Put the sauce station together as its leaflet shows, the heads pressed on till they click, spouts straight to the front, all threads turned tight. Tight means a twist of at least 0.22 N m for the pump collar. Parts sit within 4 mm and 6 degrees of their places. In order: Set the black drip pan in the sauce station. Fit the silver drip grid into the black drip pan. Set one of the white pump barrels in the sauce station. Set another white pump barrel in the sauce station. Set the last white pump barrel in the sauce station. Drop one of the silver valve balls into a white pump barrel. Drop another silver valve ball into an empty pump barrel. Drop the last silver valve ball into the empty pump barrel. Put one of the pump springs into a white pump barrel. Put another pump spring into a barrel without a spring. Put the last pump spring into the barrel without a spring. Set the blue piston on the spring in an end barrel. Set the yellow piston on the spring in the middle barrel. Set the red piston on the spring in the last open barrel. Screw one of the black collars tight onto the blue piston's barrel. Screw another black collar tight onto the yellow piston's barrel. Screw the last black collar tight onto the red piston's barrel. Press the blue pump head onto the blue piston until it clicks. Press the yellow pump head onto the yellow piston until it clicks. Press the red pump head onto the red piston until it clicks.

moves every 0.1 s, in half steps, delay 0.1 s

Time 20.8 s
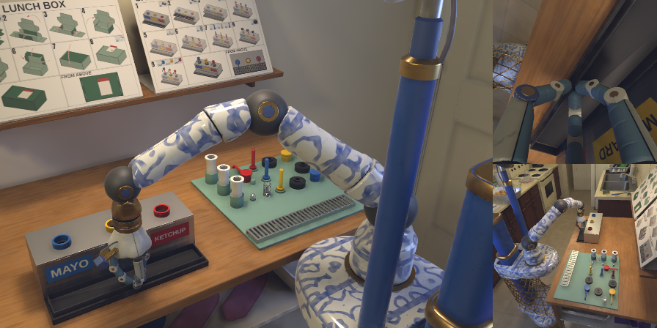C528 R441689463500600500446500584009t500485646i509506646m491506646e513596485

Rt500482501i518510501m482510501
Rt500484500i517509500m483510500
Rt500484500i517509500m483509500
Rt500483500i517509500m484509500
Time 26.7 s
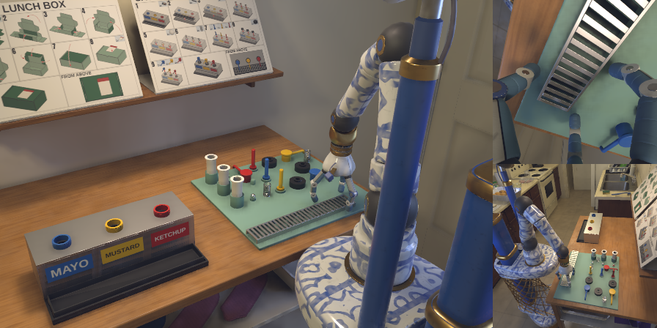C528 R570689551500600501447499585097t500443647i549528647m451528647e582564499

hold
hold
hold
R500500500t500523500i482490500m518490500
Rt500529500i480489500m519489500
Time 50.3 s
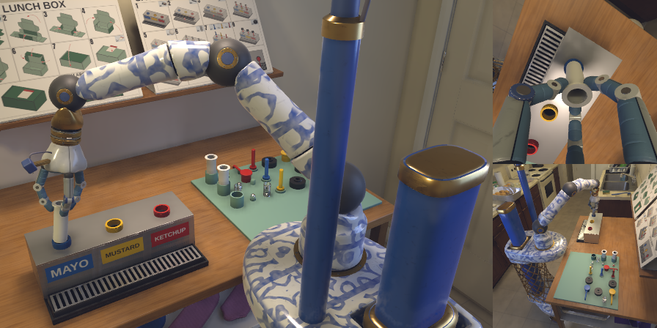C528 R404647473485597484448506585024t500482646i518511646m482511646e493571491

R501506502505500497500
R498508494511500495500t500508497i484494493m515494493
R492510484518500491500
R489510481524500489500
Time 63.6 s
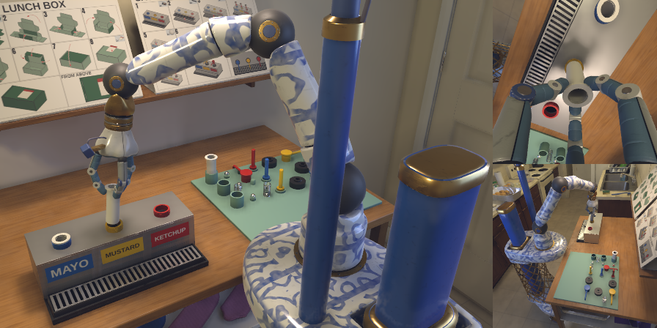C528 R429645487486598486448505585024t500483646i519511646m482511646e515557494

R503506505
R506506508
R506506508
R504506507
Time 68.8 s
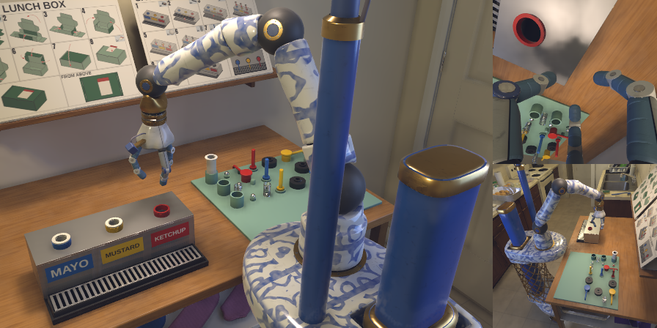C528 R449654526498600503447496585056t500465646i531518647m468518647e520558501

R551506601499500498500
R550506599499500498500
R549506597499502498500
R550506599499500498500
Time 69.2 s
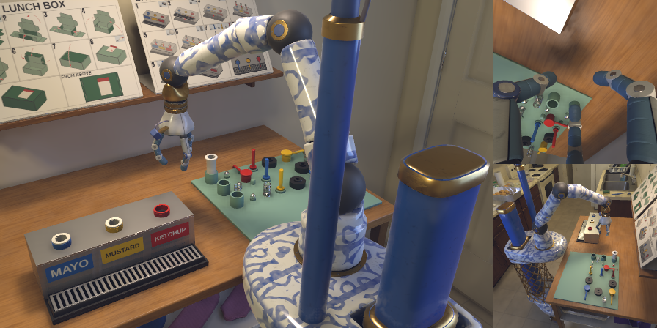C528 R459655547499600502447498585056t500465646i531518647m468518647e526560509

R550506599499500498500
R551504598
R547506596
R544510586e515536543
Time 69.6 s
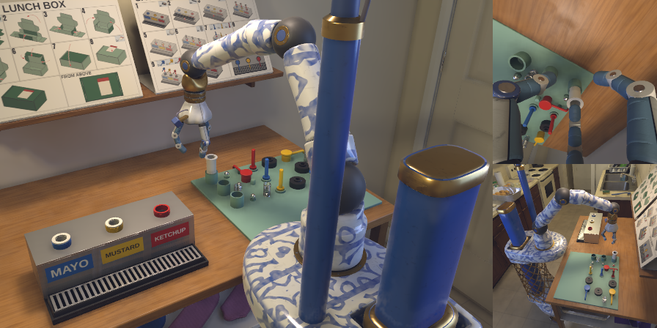C528 R470656567500600500448500585056t500465646i531518647m468518647e529566518

R535516570499500498500
R523520545
R511520519
R503512505
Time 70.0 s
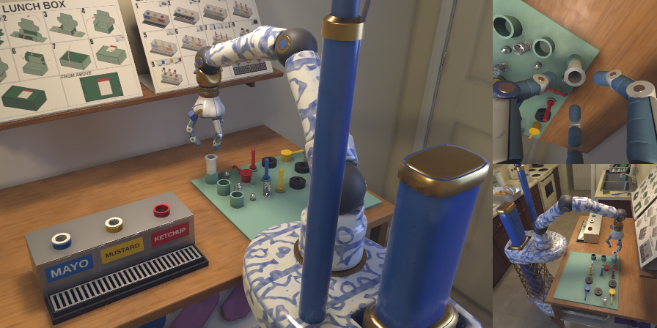C528 R478660582500600499448501585056t500465646i531518647m468518647e531573526

hold
hold
hold
hold
R500506500
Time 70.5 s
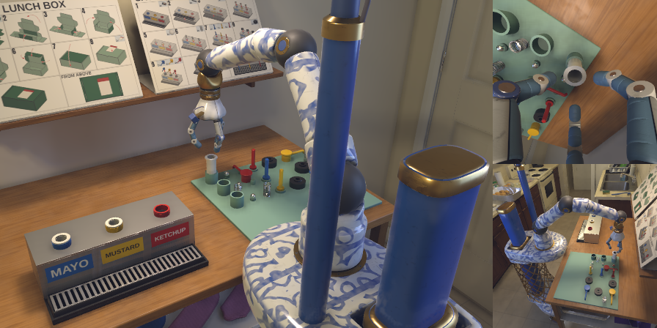C528 R478661583500600499448501585056t500465646i531518647m468518647e531574526

R500516500
R502528499503500501500
R502538499
R502540499
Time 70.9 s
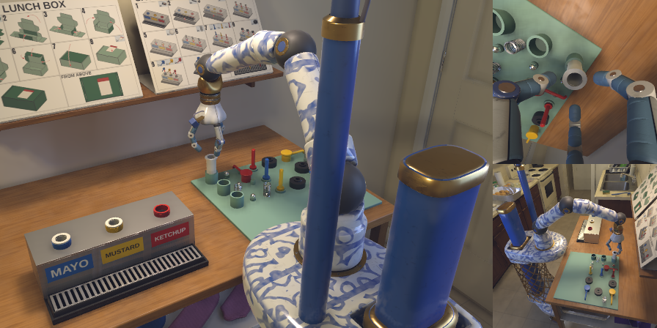C528 R479666583500600501448500585056t500465646i531518647m468518647e531574527

R500538500
R500530500
R502520499
R500510500
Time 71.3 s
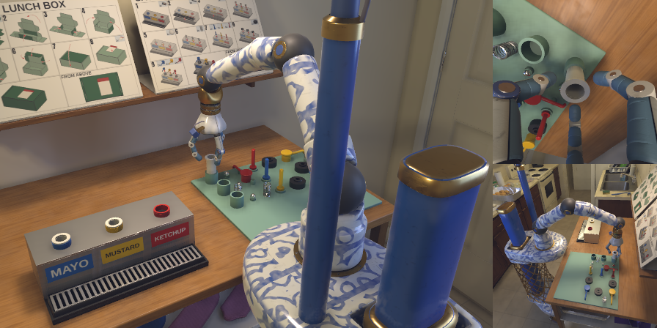C528 R479673583500600501447500585056t500465646i531518647m468518647e530577528

hold
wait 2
Rt500504500i496498500m504497500
hold
Rt500504501i496498500m504498500
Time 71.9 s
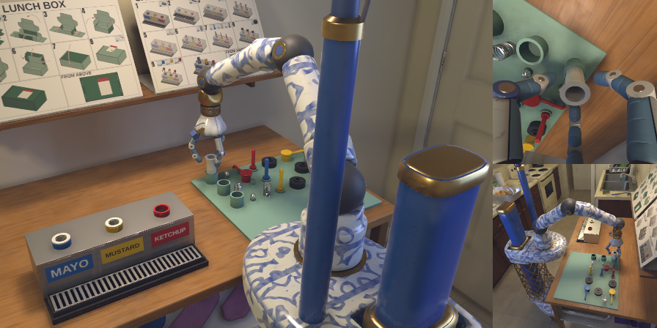C528 R478674583500600501447499585054t500465646i530517647m469518647e530577529

Rt500504501i496498500m505498500
Rt500504500i496498500m505498500
Rt500506500i496497500m504497500
Rt500506500i496497500m504497500
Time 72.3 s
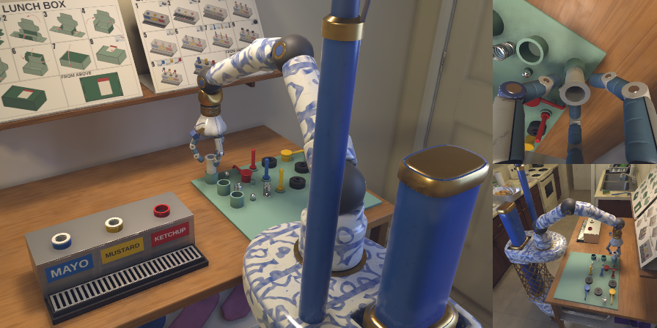C528 R478674583500600501447499585042t500471647i525515647m475515647e530577529

Rt500505500i496497500m504497500
Rt500506500i496498500m505498500
Rt500505500i496498500m505498500
Rt500505500i496498500m505497500
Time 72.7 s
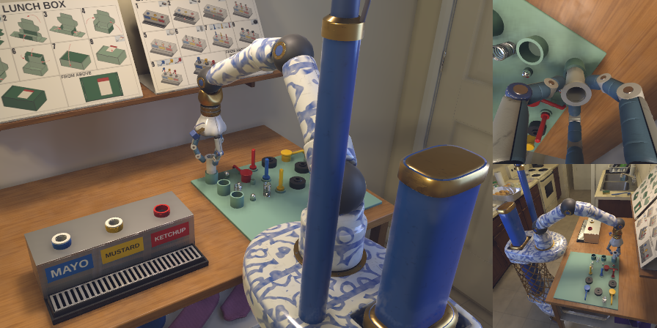C528 R478674583500600501448499585030t500478647i520511647m480511647e530577529

Rt500503498i496498498m504497498
Rt500506496i490495495m509494495
Rt500510495i486492492m514492492
R502494499i486492493
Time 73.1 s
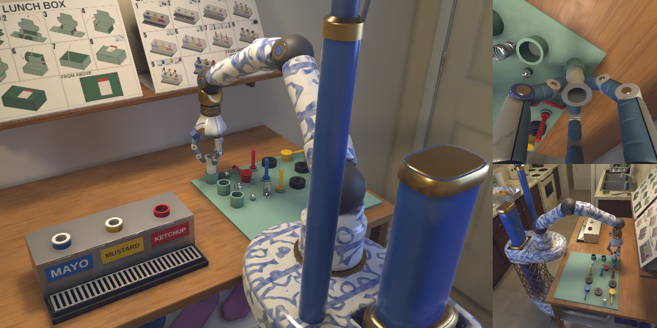C528 R478674583500600501448499585026t500481646i519511646m481510647e530577529

R502482499
R500462500m513494494
R500440500
R498428494
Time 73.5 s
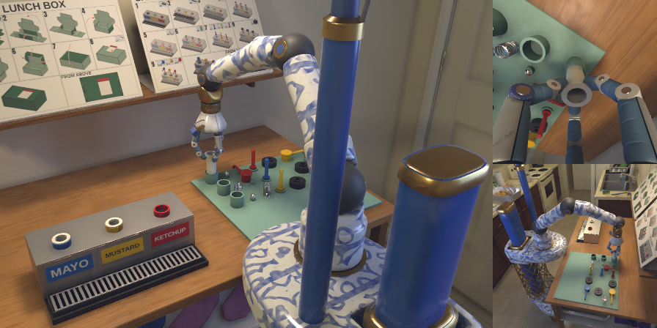C528 R478670583500600501448499585024t500481646i519510646m482510646e530576528

R495428479
R487438456
R477450426
R470462405m514495493e504454452
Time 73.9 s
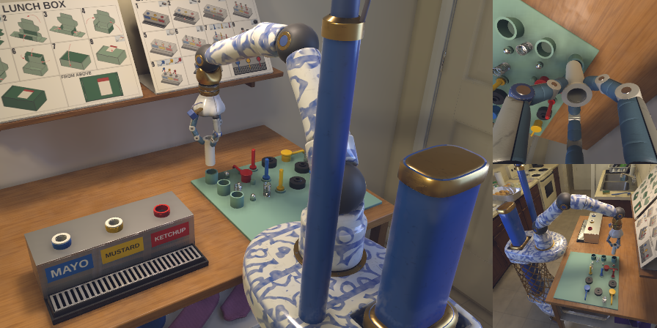C528 R477655578500600501448499585024t500481646i519510646m482510646e531569522

R469472396
R467476394497500499500
R466478393
R465478391
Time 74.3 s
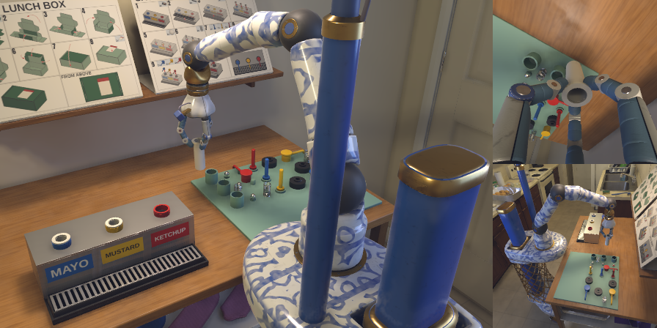C528 R471649557500600501448499585024t500482646i519510646m482510646e532559510

R465478391
R466478393
R467478394
R468478391
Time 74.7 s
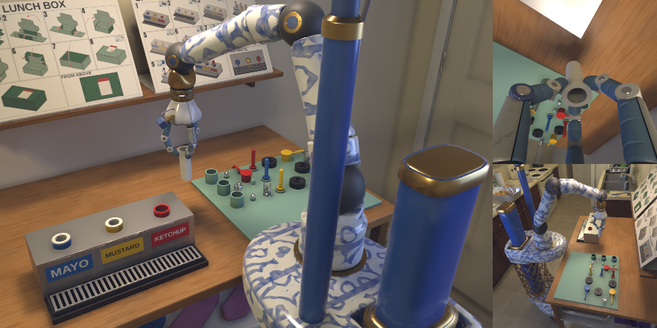C528 R463644535500600501448499585024t500482646i519510646m482510646e531553499

R467478394
R470484402i486494494
R474492414
R480500438
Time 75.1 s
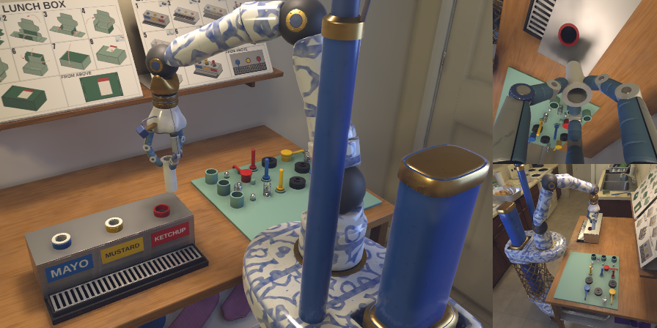C528 R456640512500600501448499585024t500482646i519510646m482510646e529550489

R488510465
R494512484
R499508496
hold
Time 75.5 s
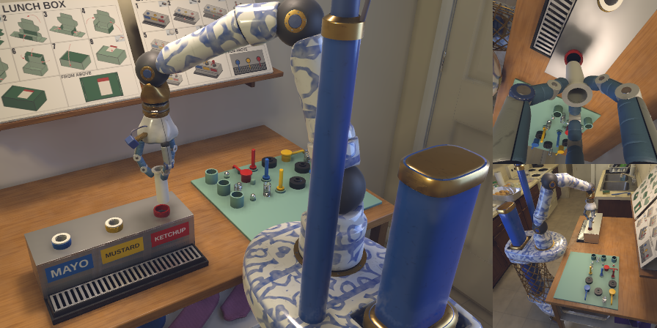C528 R453641503500600500448500585024t500482646i519511646m482510646e527549487

Ri485493493m514495494
hold
R501500502497500502500
R503502501493500507500
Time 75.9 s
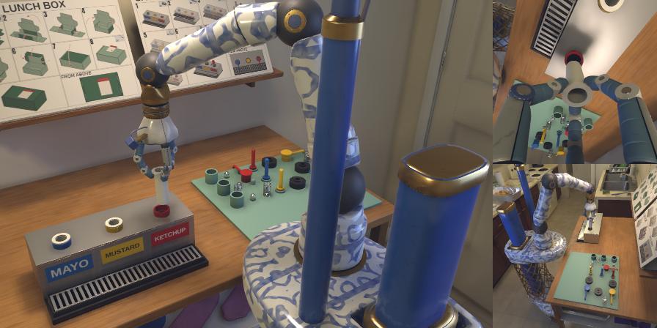C528 R453642503500600500448500585024t500482646i519511646m482511646e527550487

R506506501487502513500
R509510503482502517500e528496510
R508512504481500518500
R505510504484500516500
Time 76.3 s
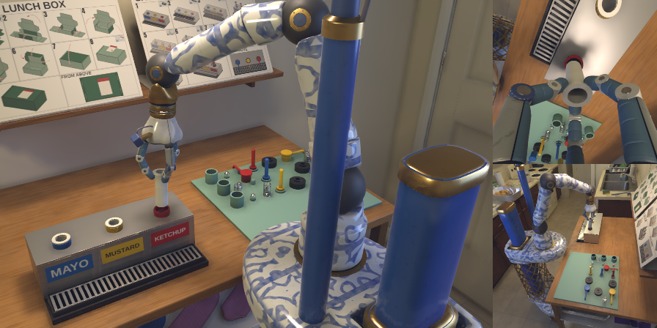C528 R454643503492599492448503586024t500482646i519511646m482511646e531549488

R504510502489500509500
R504510502496500505500
R503508505
R504506507t500507497i485494493
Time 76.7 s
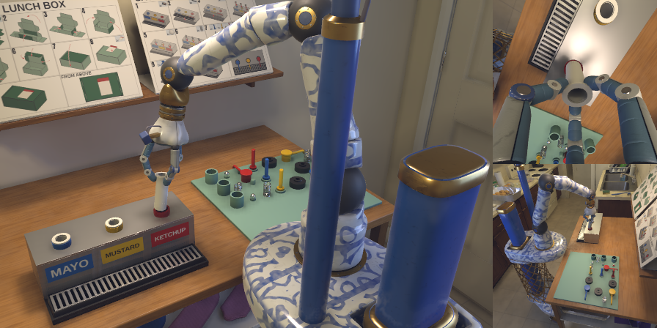C528 R454645504484597484448505585024t500482646i519511646m482511646e534549490

R504506507
R504506509
R502506503502500499500
R498508497507500496500
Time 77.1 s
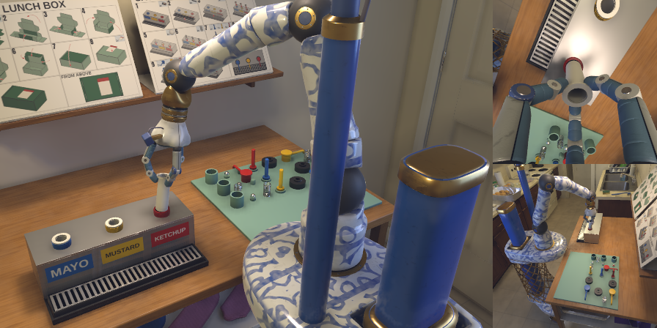C528 R455647505483597484448505585024t500482646i519511646m482511646e534549491

R495508489514500493500
R491508482521500488500
R490510478525500488500
R488512479524500489500
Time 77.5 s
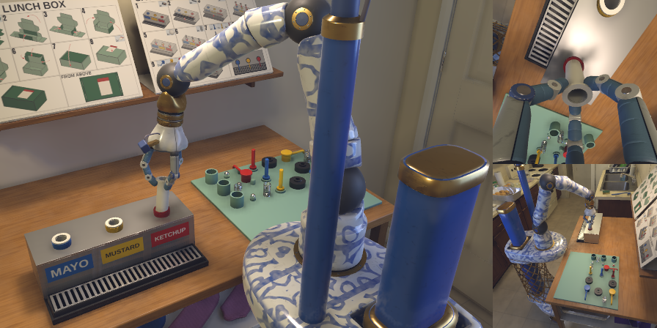C528 R455649503489599493448500585024t500482646i519511646m482511646e531549489

R493514486518500491500
R496520493
R499530498
R502538499
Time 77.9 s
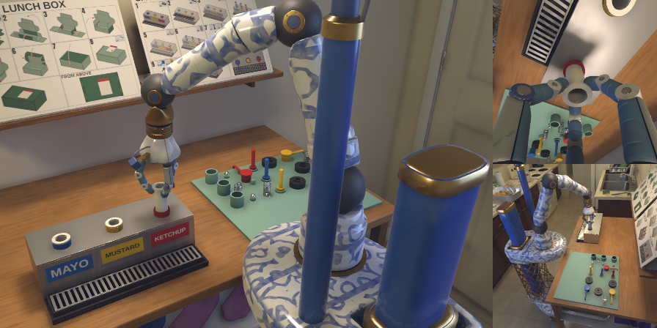C528 R453652501495600505448493585024t500482646i519511646m482511646e526550487

R502540499
R500534500i485494493m515495493
R500522500
hold
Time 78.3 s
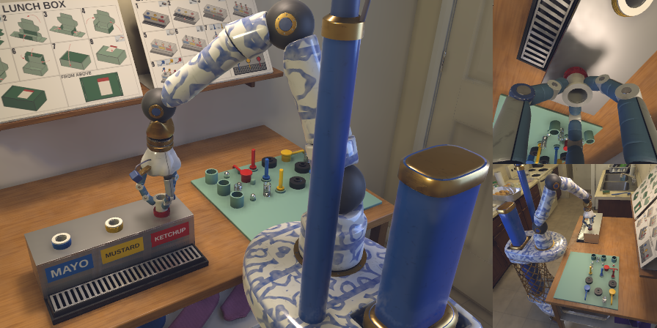C528 R453660501495600505448493585024t500482646i519511646m482511646e523552490

hold
hold
Rt500503499i492497497m508498497
Rt500499500i499500500m501500500
Ri501500500m499500500
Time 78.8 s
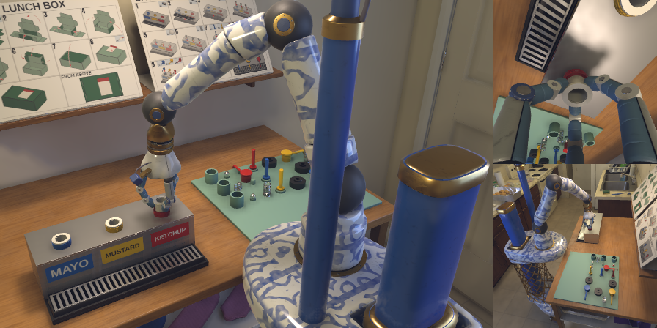C528 R453661501495600505448493585025t500482646i519511646m482511646e522552490

Rt500499500i501501500m499501500
Rt500498500i501501500m499501500
Rt500497500i502501500m498502500
Rt500490500i507504499m493504499
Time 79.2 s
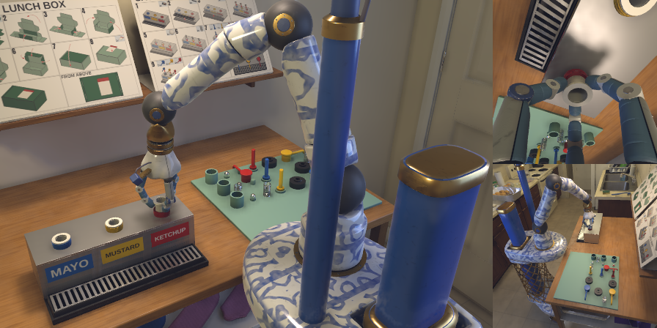C528 R453661501495600505448493585029t500480646i521512647m480512647e522552490

Rt500490501i507504500m493504500
Rm494503500
Rt500497500i502501500m497501500
hold
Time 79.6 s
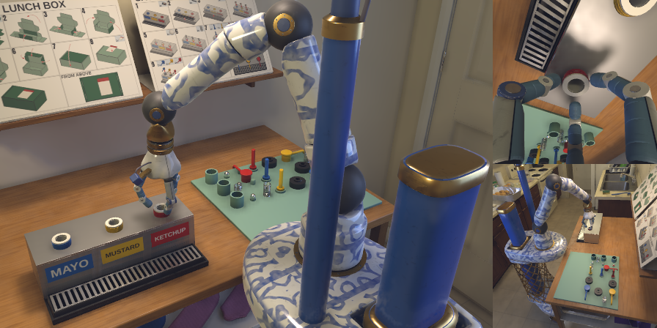C528 R453661501495600505448493585046t500470647i527516647m473516646e522552490

Rt500499500
hold
hold
hold
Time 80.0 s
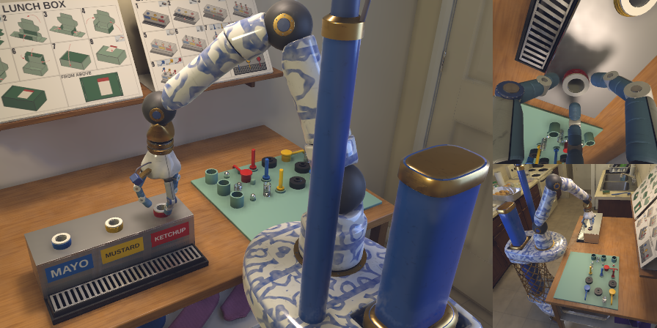C528 R453661501495600505448493585048t500468647i528516646m472516646e522552490

hold
R501494502
R501484502
R501472502
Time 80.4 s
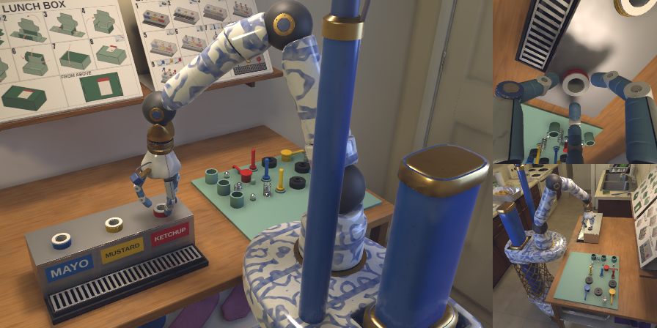C528 R453661501495600505448493585048t500468647i528516646m472516646e523552490

R501460502
R511464512500502500500
R527478525
R545500542499510498500
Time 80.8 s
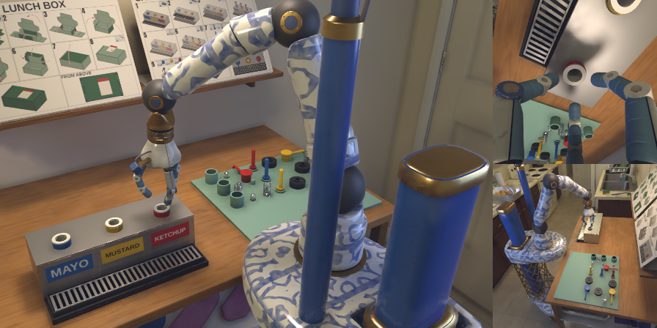C528 R454654502495600505448493585048t500468647i528516646m472516646e526550487

R559514559499522498500
R567524568499532498500
R572526572499538498500
R573528574497542499500
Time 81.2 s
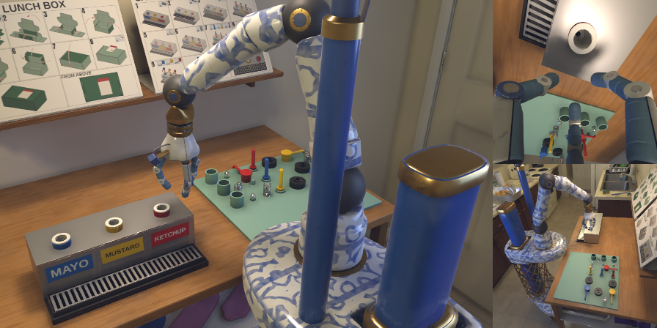C528 R465656513496600505460494592048t500468647i528516646m472516646e532548487

R573528574496542498500
R575528575496542498500
R575528575499542498500e518508531
R575528575499542498500
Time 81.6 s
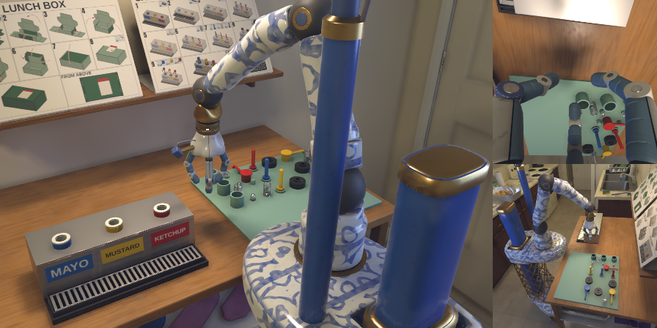C528 R481662528498600503490497599048t500468647i528516646m472516646e535549491

R573526574497542499500
R573528574497540499500
R573528574499538498500
R567528568499530498500
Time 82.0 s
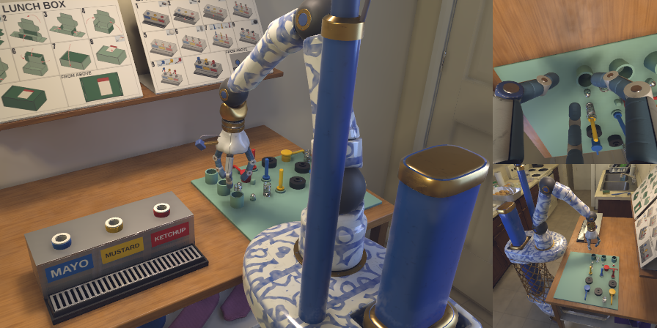C528 R497668544499600501521499598048t500468647i528516646m472516646e539551498

R558530557500520500500
R541530540
R522524522502502499500
R507516507
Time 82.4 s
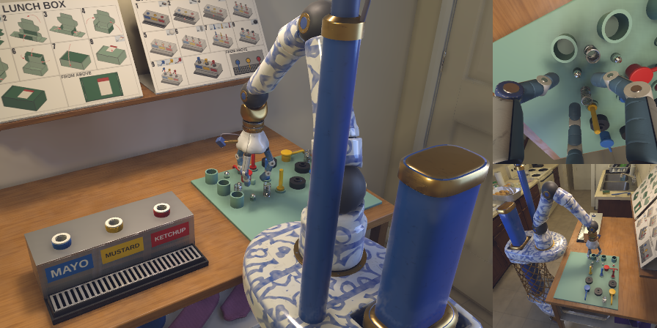C528 R510674556499600500536500593048t500468647i528516646m472516646e542555507

R500508500
hold
hold
hold
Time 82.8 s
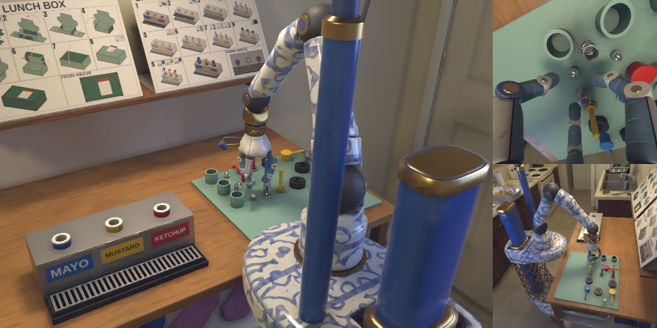C528 R510677557500600500536500593048t500468647i528516646m472516646e541556508

R500504500t500506500i496497500m504498500
R501510502t500511500i491495500m509495500
R503520501t500505498i494497498m506497498
R502528499t500516493i479488490m521488490
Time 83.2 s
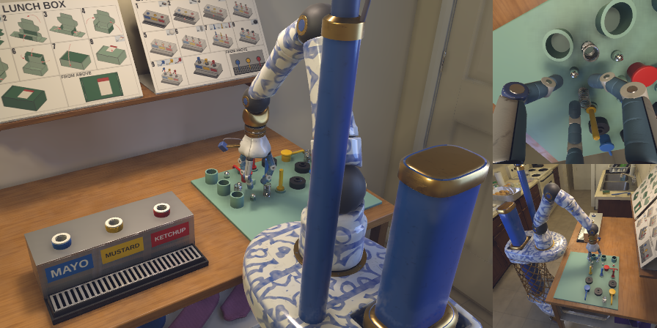C528 R511678557500600500536500593035t500476647i523513646m477513646e541557509

R500532500t500503501i498499501m502499501
R500532500i501501503m499501503
R500530500t500504499i495497499m505497499
R501528497t500498500i502501501m498501501
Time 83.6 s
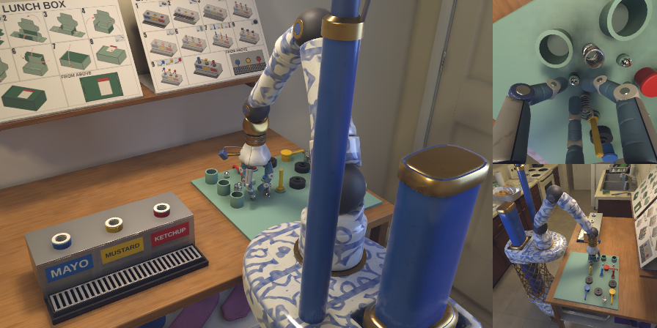C528 R511685557500600500536500593022t500480646i516510646m483510646e539559513

R500520500t500497501
R500514500
hold
hold
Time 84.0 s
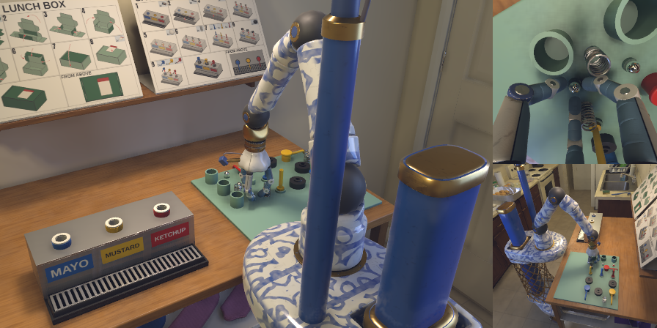C528 R511689557500600500536500593024t500479647i517510646m483510646e538561515

Rm499500501
hold
Rt500503500i499499501m502499501
Rt500505500i497498501m505498500
Rt500505500i496498500m505497500
